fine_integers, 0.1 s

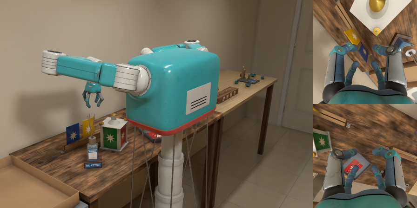R 435 -248 266, 30 3 -95, -35 -92 -14, 50, tips 0 -32 123, 32 0 123, 0 32 123, -32 0 122. L 442 97 258, 16 -8 -98, -95 -28 -14, 49, tips 0 32 123, 31 0 123, 0 -31 123, -31 0 123. Base. Camera -800 1154 829, 58 -74 -33, -78 -62 3
43524,-24840,26624,-29633,5776,-4506,5007,0,-3180,12289,3155,0,12295,0,3167,12269,-3190,0,12249,44179,9727,25750,-24721,18549,-2755,4947,0,3151,12331,3118,0,12293,0,-3136,12279,-3123,0,12291,0,0,0

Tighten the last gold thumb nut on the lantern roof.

43521,-24846,26626,-29633,5777,-4509,5022,0,-3190,12287,3216,0,12287,0,3178,12263,-3202,0,12243,46411,10961,26232,-28120,13088,-4233,4995,0,3149,12327,3142,0,12289,0,-3178,12273,-3163,0,12286,8,0,0
